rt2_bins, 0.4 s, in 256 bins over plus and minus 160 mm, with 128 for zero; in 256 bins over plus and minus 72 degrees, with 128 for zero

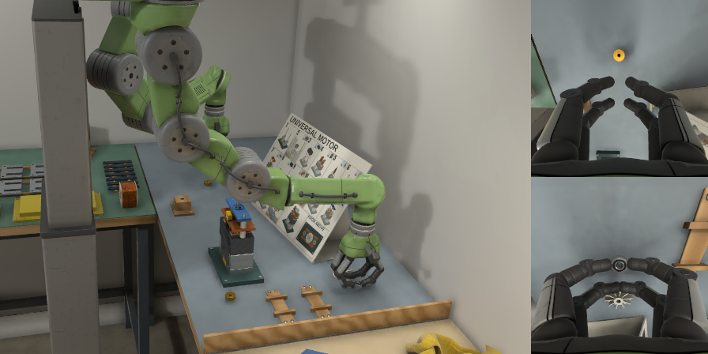R 545 -191 820, 0 0 -100, -100 -3 0, 17, tips 18 -16 130, 18 17 130, -18 6 130, -18 -6 129. L 318 409 910, 0 0 -100, 100 1 0, 14, tips 18 15 147, 18 -15 146, -18 -15 147, -18 15 147. Base. Camera -103 -1388 1703, 29 86 -42, 96 -29 7

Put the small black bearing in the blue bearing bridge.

0 94 151 178 128 128 128 251 128 128 128 128 128 128 128 128 128 128 128 128 128 128 128 128 128 128 226 128 128 128 128 128 128 128 128 128 128 128 128 128 128 128
